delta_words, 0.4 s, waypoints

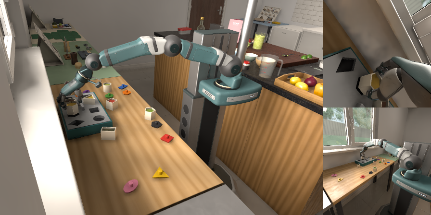R -395 540 965, -13 97 20, -86 -1 -52, 45, tips 15 16 124, 24 77 126, 7 76 125. Base. Camera 643, 3 48 88, 100 -5 0

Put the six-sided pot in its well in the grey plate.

R right 1 down 3 tipaway 0 close 15t501517497i499491499m500491498 B500500500
